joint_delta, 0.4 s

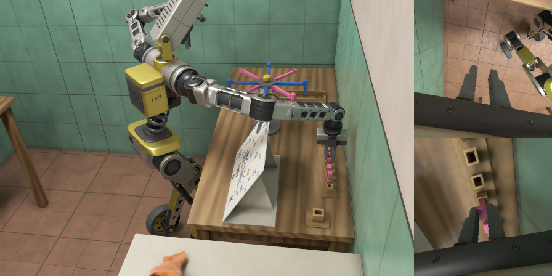R joints 102 75 -122 62 -78 74 -62, 404 -602 92, 0 0 -100, 71 -70 0, 15. L joints 127 71 -96 125 117 -106 11, 305 276 316, 0 0 -100, -73 -69 0, 20. Torso joints 355. Base. Camera -673 -1497 1165, 41 71 -58, 83 -55 -8

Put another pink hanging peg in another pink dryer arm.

R600512550538443636571485 L500500500500500500499500 B500500500
